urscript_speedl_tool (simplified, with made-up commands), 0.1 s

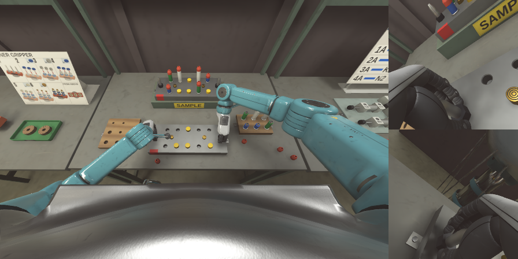R 136 580 297, 1 100 0, -15 1 -99, 21, tips 15 27 124, 24 63 125, 6 63 126. L -200 579 301, -1 100 0, 32 0 -95, 22, tips 16 -25 124, 24 -62 125, 6 -62 125. Base. Head 0 60. Camera 636, 0 87 50, 100 0 0

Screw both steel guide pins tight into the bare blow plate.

right: speedl(in_tool([-0.001, -0.001, -0.004, -0.01, -0.02, 1.98]), a=5)
right: rq_move(244)
right: set_thumb([0.006, 0.037, -0.016])
right: set_index([0.000, -0.021, -0.007])
right: set_middle([-0.005, -0.021, -0.010])
left: speedl(in_tool([0.000, 0.000, 0.000, 0.00, -0.04, 1.96]), a=5)
left: rq_move(243)
left: set_thumb([0.007, -0.058, -0.026])
left: set_index([-0.005, 0.030, -0.012])
left: set_middle([-0.005, 0.031, -0.013])
set_base([0.000, 0.000, 0.00])
set_head([0.00, 0.00])
